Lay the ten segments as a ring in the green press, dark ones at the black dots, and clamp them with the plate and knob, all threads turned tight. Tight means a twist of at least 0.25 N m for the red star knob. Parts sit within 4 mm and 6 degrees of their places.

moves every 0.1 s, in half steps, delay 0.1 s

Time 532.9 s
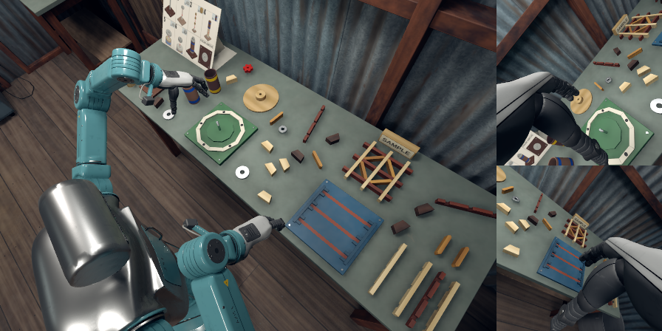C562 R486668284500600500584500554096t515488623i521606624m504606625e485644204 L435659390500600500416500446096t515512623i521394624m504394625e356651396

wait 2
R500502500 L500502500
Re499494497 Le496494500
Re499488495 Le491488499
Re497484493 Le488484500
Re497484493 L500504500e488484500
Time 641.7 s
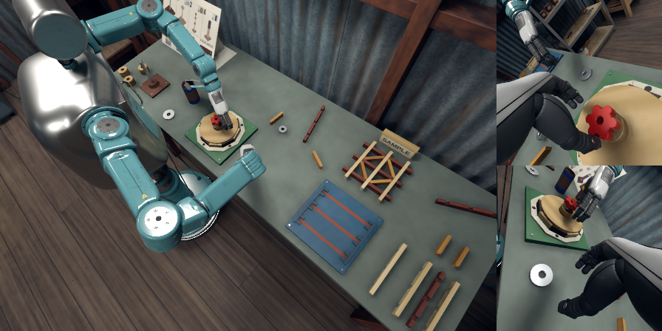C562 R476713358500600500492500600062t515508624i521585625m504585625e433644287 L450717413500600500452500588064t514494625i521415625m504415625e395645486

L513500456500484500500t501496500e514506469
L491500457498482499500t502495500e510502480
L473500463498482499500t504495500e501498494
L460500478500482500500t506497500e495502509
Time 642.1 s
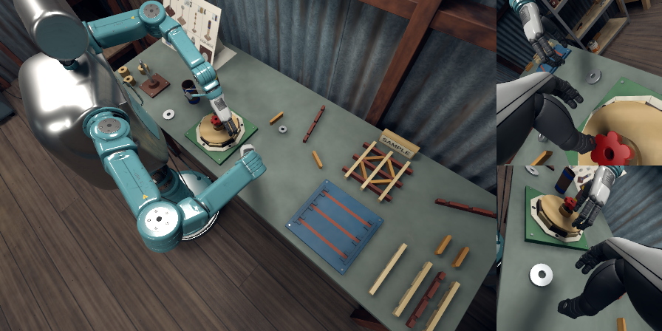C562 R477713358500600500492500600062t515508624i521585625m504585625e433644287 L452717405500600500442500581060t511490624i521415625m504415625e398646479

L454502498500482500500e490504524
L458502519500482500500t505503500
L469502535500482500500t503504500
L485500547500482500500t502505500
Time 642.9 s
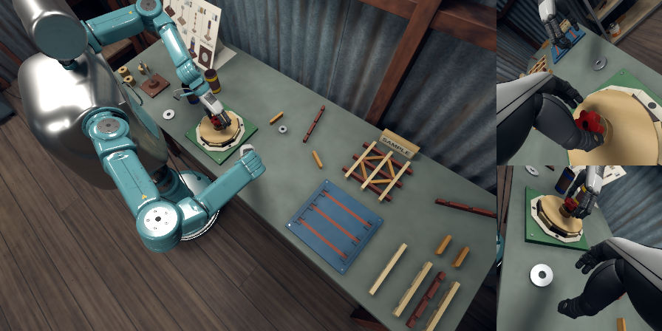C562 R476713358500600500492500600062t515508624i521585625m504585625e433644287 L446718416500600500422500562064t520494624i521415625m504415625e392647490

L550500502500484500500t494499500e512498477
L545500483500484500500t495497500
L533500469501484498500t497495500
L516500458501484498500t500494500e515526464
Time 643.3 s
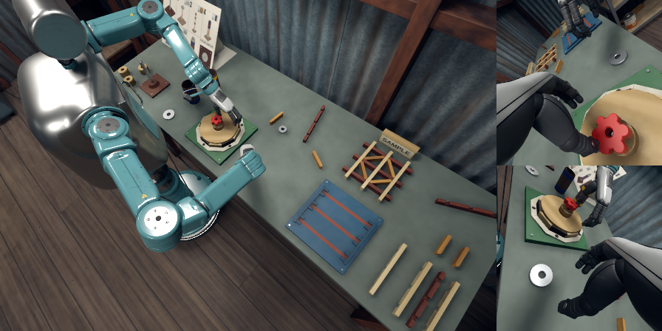C562 R476713358500600500492500600062t515508624i521585625m504585625e433644287 L456718414500600500415500552065t511496624i521415625m504415625e396647484

L498500457500484500500t502493500e509538473
L477500460498482499500t505495501e502542485
L463500473498482499500t506497501e495542497
L452502490500482500500t507502501e488544509
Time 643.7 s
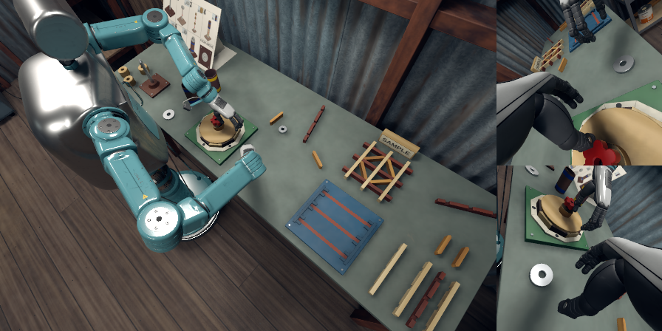C562 R477713358500600500492500600062t515508624i521585625m504585625e433644287 L454718407500600500410500543055t511485624i521415625m504415625e397653480

L453502511500482500500t505505500e482538522
L461502530500482500500t503507500
L474502543500482500500t501507500
L492502551500484500500t498507500
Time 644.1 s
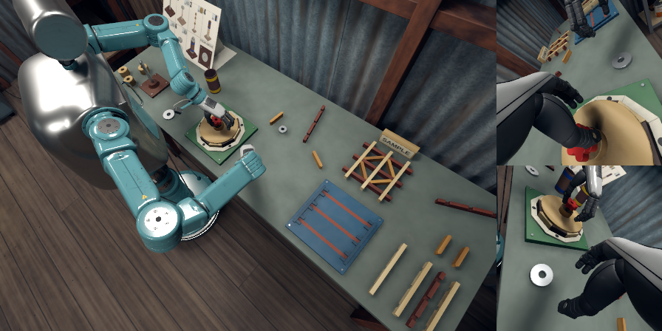C562 R476713358500600500492500600062t515508624i521585625m504585625e433644287 L446718410500600500405500530057t520487624i521415625m504415625e393660484

L510502553500484500500t496505500
L529502545502484501500t495503500
L542500530502484501500t494500500
L549500511500484500500t494498500
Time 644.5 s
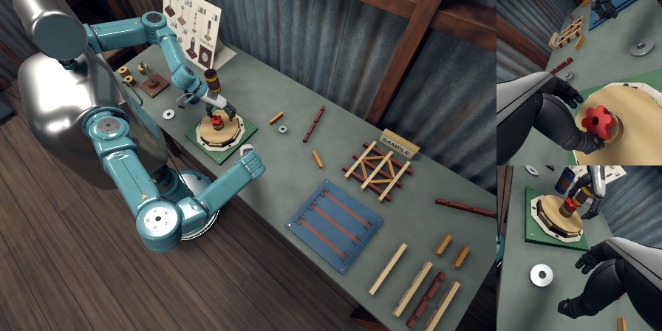C562 R476713358500600500492500600062t515508624i521585625m504585625e433644287 L449718420500600500402500518066t518496624i521415625m504415625e390661490

L545500492500484500500t496495500e519496465
L537500473500484500500t499494500e521504454
L521500461499482497500t502493500e517520452
L502500454499482497500t504494500e510536452
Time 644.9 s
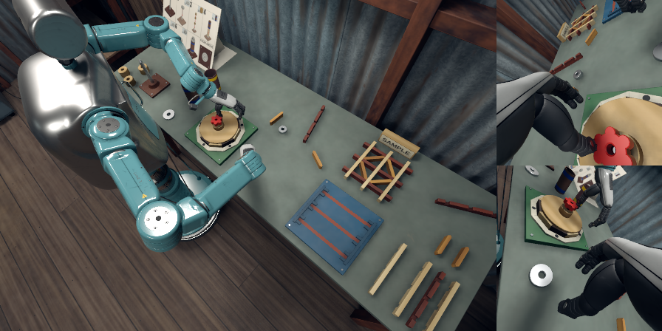C562 R476713358500600500492500600062t515508624i521585625m504585625e433644287 L457718418500600500400500506063t510493624i521415625m504415625e394661483

L483500459500482500500t506496500e503540460
L466502468500484500500t506500500e496536472
L454502484500484500500t506504501
L448502501500482500500t504506501
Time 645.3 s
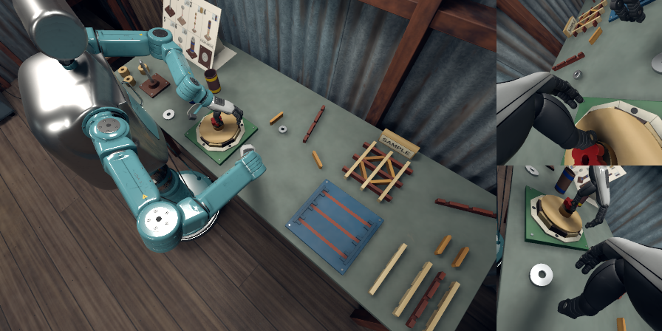C562 R476713358500600500492500600062t515508624i521585625m504585625e433644287 L454718411500600500400500494054t515484624i521415625m504415625e395668475

L453504523500482500500t502507501
L466502540500484500500t499507500
L483502551500484500500t496505500
L501502552500484500500t495504500
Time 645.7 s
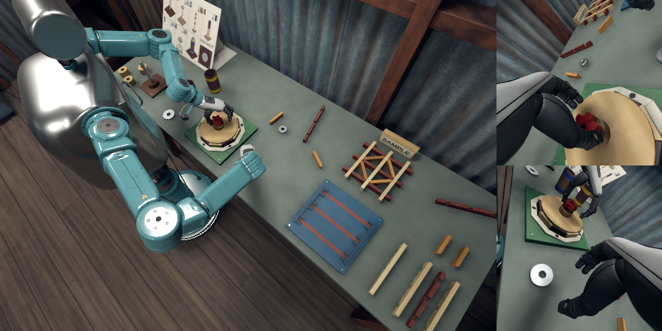C562 R476713358500600500492500600062t515508624i521585625m504585625e433644287 L445718418501600500402500479062t520493625i521415625m504415625e391672481

L519500546502482501500t494501500
L535500535502482501500t494498499
L545500518500484500500t495496499e513490487
L545500499500484500500t498493500
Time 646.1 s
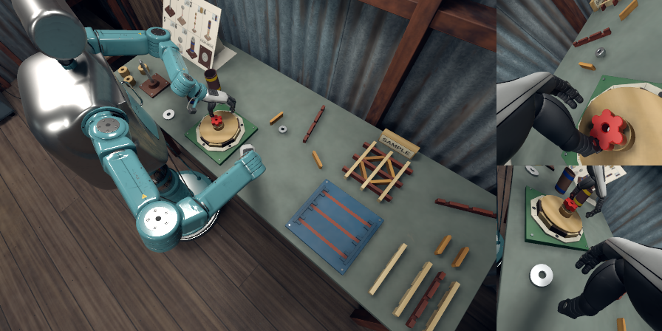C562 R476713358500600500492500600062t515508624i521585625m504585625e433644287 L450719425500600500405500468067t513497624i521415625m504415625e390672482

L538500479500484500500t501493500
L526498464500484500500t504493501
L508500456498482499500t506496501e518496448
L487500455499482497500t507499501e515494455
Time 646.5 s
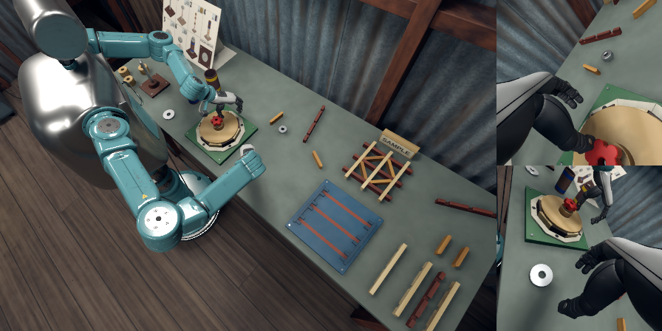C562 R476713358500600500492500600062t515508624i521585625m504585625e433644287 L457718421499600500411499455055t511486624i521415625m504415625e395670472

L470500461501484498500t507503500
L454502475500484500500t505505500
L449502492500484500500t502506500
L451502515500482500500t500507500
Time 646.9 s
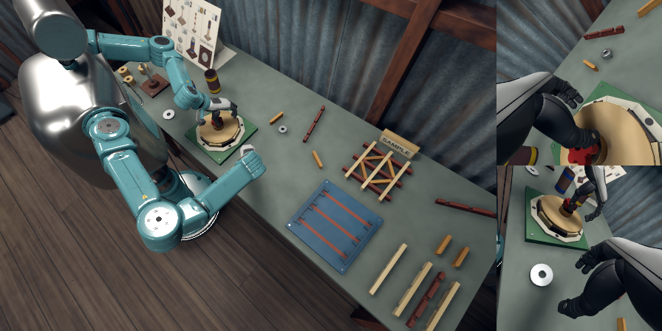C562 R476713358500600500492500600062t515508624i521585625m504585625e433644287 L450718415500600500416500446056t519486624i521415625m504415625e396671467

L460502534500482500500t497506500
L474502547500484500500t496505500
L484500542502488501500t495503500e491500530
L490500524502492501500t494499500
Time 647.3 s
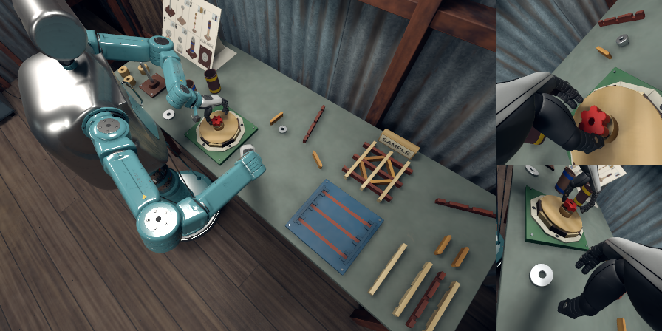C562 R476713358500600500492500600062t515508624i521585625m504585625e433644287 L442719423501600500424500435065t518495624i521415625m504415625e393674474

L491500511t495497500
L485500505t497496500
L484500495t500497500
L489500475t501498500
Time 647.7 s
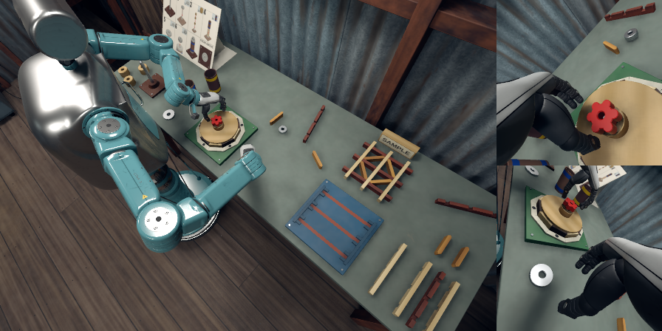C562 R476713358500600500492500600062t515508624i521585625m504585625e433644287 L440719425501600500425501434062t513492624i521415625m504415625e392674475

L500502461
L515504460t501499500
L519504469
L509502485
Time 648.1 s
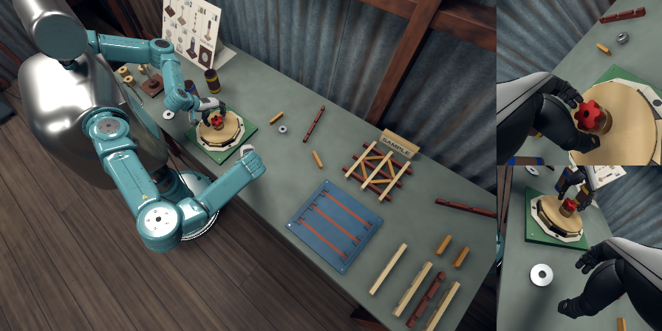C562 R476713358500600500492500600062t515508624i521585625m504585625e433644287 L442719417500600500425501434061t515491624i521415625m504415625e394675467

hold
hold
hold
Lt500495500i500505500m500505500
hold
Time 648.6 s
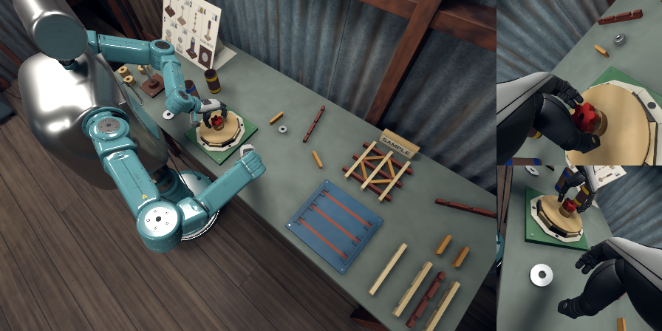C562 R476713358500600500492500600062t515508624i521585625m504585625e433644287 L442719416500600500425500434060t515491624i521415625m504416625e394675467

Lt500495500i500505500m500505500
Lt500496500i500505500m500505500
Lt500496500i500505500m500505500
Lt500496500i500505500m500505500
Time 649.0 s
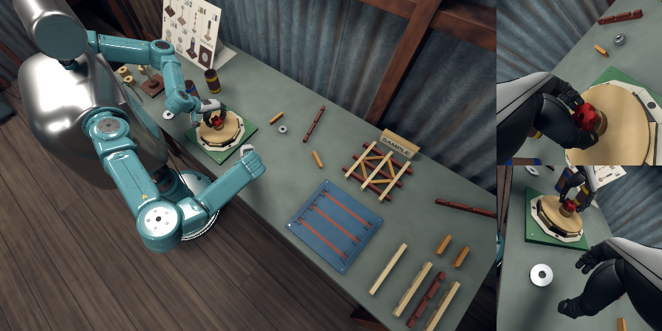C562 R476713358500600500492500600062t515508624i521585625m504585625e433644287 L442719416500600500425500434048t515485624i521422626m504422625e394675467

Lt500501500i500505500m500505500
Li500501500m500505500
Lm500505500
Lt501495499i499504499m500501499
Lt502480497i499514497m500505498
Lt503468492i499522494m500510496
L501500498500520500500t503464490i499525493m500512496
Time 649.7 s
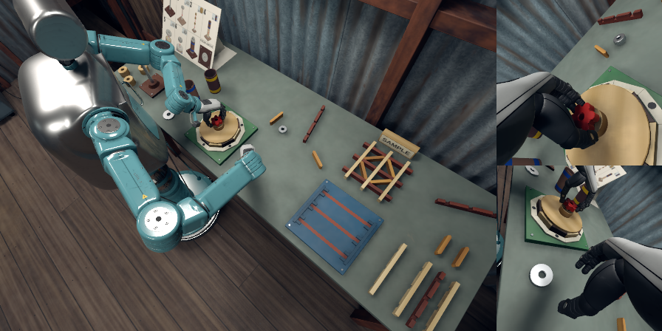C562 R476713358500600500492500600062t515508624i521585625m504585625e433644287 L442719416500600500425500434042t515484624i521426625m504428625e394675467

L500500500500562500500t503464489i499525493m501513496e494478557
L500500500499594502500e479482585
L502500501499606502500
L502500501500608500500
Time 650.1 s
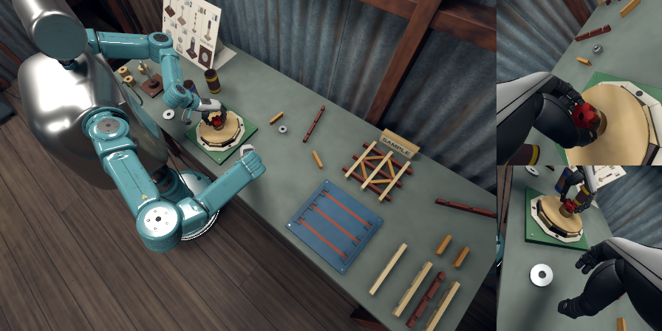C562 R476713358500600500492500600062t515508624i521585625m504585625e433644287 L442720416500600500405500468038t515482624i522427625m504431624e392672477

L500500500500608500500
L500500500500604500500
L500500500498598499500
L500500500497592501500
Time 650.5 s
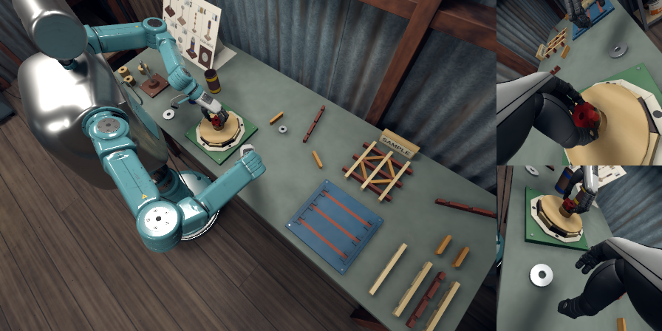C562 R476713358500600500492500600062t515508624i521585625m504585625e433644287 L442720416500600501410499543037t517482624i523427625m504432624e387666492

L501500498500586500500t498465489m501509497
L499500497500584500500
L500500496498570499500t497466489m502509497
L499498495498540499500
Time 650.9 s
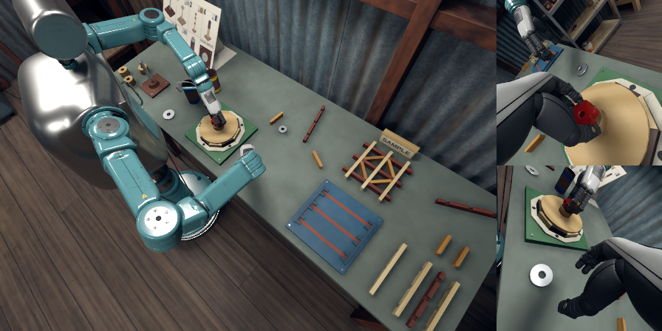C562 R476713358500600500492500600062t515508624i521585625m504585625e433644287 L442720417500600501453499588034t523480624i523429625m502432624e388660494

L497498493500516500500
Lt490468489
hold
Lt493480495i499514496m501504498
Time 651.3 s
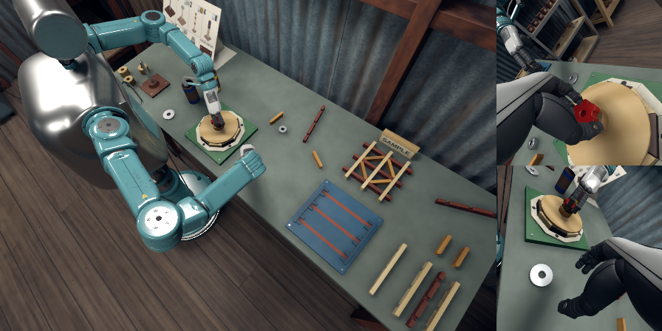C562 R476713358500600500492500600062t515508624i521585625m504585625e433644287 L443720417500600500467500594033t528479624i522428625m502434624e389661492

Lt499497500i500503500m500501500
Lt500501500i500499500m500499500
Lt499501500i500499500m501498500
Lt499501500i500498500m501497500
Lt499501500i500498500m501496500
Lt495506500i500492500m500488500
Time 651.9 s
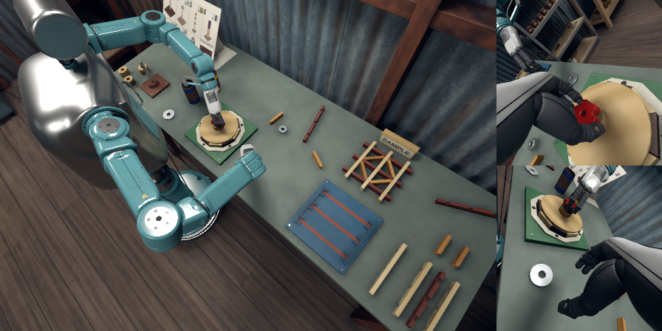C562 R476713358500600500492500600062t515508624i521585625m504585625e433644287 L443720417501600500468500595037t529482624i522426625m501433624e389661492

Lt490512500i499486499m500480500
Lt488513500i499487500m501478500
Lt492507500i499494500m503489500
Lm502498500
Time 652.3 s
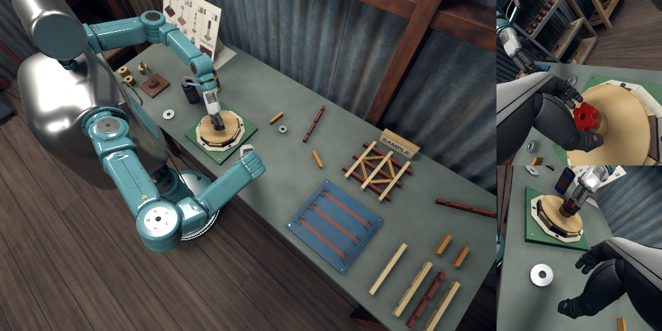C562 R476713358500600500492500600062t515508624i521585625m504585625e433644287 L442719416500600500469500595067t518494624i522413625m502411625e389661492

Lt498499500m501503501
L498484499
L498444499
L491412499
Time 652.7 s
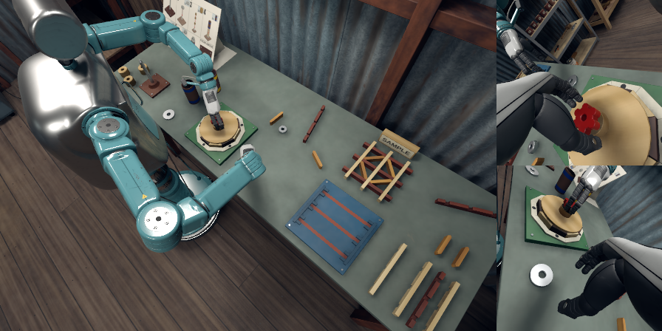C562 R476713358500600500492500600062t515508624i521585625m504585625e433644287 L442717416500600500469500595066t516494624i521413625m504413625e389661492

L474402496e500438519
L457406490
L444412487
L446430488
